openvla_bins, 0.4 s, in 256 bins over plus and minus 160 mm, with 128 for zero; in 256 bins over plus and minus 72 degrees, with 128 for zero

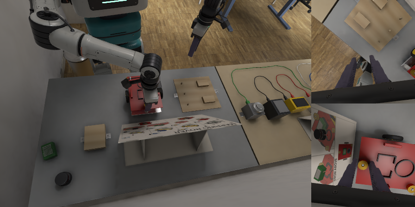R -39 4 700, -10 46 88, -17 -88 44, 36. L 191 -270 791, -10 46 88, -50 75 -44, 38. Base. Camera 736, 10 -46 -88

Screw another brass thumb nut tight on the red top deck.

128 128 128 137 88 52 72 128 128 128 128 128 128 76 128 128 128
